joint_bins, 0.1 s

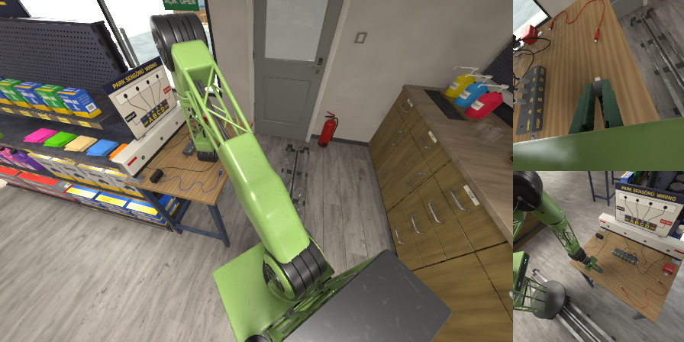R joints -4 50 130 -138 52 14, 818 -71 917, 63 -48 -61, -71 -68 -20, 14. Torso joints 734. Base. Camera 7 156 1652, 56 -33 -76, -51 -86 0

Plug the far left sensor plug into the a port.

127 123 124 135 117 134 0 128 128 128 128
